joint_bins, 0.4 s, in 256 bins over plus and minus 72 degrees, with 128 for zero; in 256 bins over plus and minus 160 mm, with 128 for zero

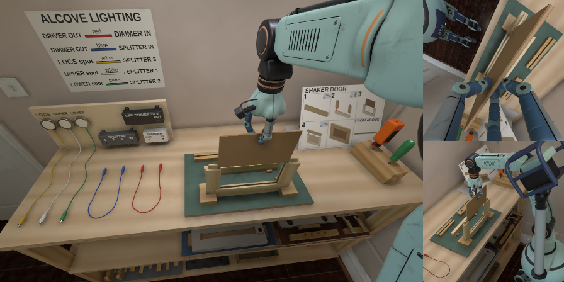R joints -3 5 91 -1 79 5, 424 23 308, -6 -1 -100, 100 -2 -6, 2, tips 0 -11 147, 7 5 145, -4 5 146. Torso joints 270. Base. Camera 55 201 664, 72 -8 -69, -10 -99 0

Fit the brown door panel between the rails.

128 128 130 128 126 128 0 128 128 128 128 128 128 128 128 128 128 128 128 128
